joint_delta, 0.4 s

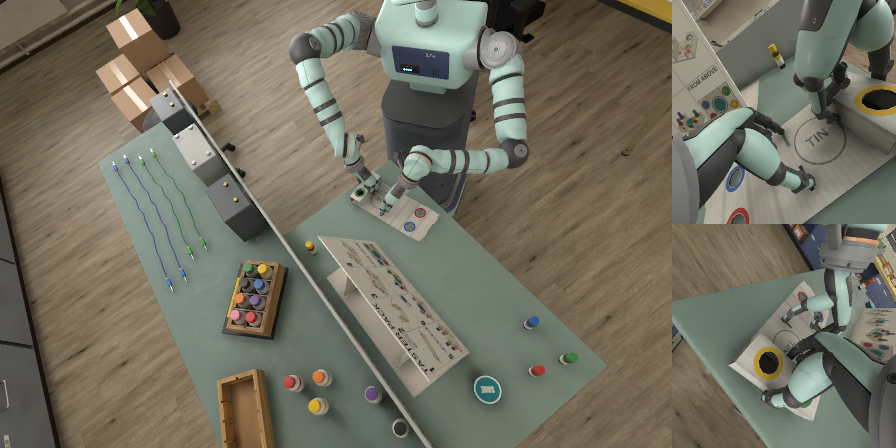R joints 129 37 -134 94 -40 26 142, 521 -54 28, -6 -23 -97, 35 91 -23, 29, tips 12 11 104, 12 69 105, 5 36 59. L joints 61 37 -45 102 68 -86 77, 555 39 13, -5 -21 -98, -96 28 -1, 47, tips 16 1 104, 13 -80 106, 5 -36 62. Torso joints 191. Base. Camera 1099 309 1092, -34 -34 -88, -40 90 -19

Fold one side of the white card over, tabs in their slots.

R486494498494500492499490t501505500i501497500m500500500 L498497496489500504493484t497499500i500508500m500500501 T499 B500500500
